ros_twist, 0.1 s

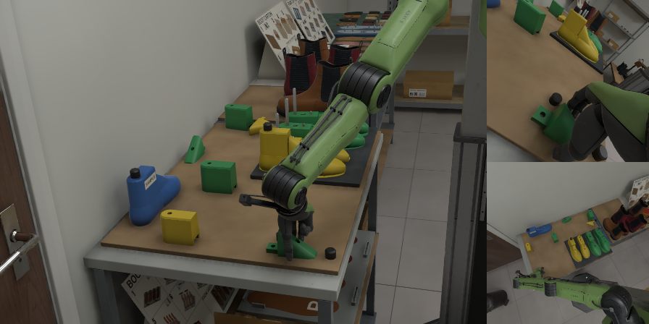R 450 -413 32, 0 0 -100, -100 -8 0, 56, tips 15 11 125, 24 82 125, 6 82 125, -10 40 67. Base. Camera 1528 -38 746, -83 -37 -41, -38 92 -7

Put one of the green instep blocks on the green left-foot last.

twist: {linear: {x: 0.000, y: 0.000, z: 0.000}, angular: {x: 0.00, y: 0.00, z: 0.00}}
gripper: {position: 0.046}
thumb: {thumb_x: 0.000, thumb_y: 0.000, thumb_z: 0.000}
index: {index_x: 0.000, index_y: 0.000, index_z: 0.000}
middle: {middle_x: 0.000, middle_y: 0.000, middle_z: 0.000}
ring: {ring_x: 0.000, ring_y: 0.000, ring_z: 0.000}
cmd_vel: {linear: {x: 0.000, y: 0.000}, angular: {z: 0.00}}
